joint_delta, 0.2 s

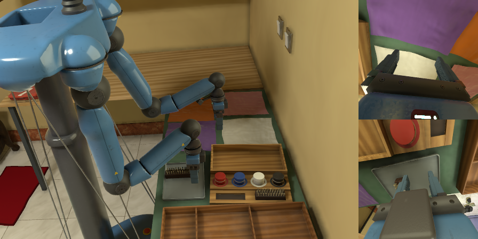R joints -25 -4 119 0 -115 31, 365 -82 850, 0 0 -100, -10 -99 0, 51. L joints 9 14 97 0 -111 -9, 507 287 849, 0 0 -100, 0 100 0, 94. Torso joints 674. Base. Camera 345 -1132 1798, -1 84 -54, 100 -4 -9

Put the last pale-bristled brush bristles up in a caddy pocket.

R425488512500500560504
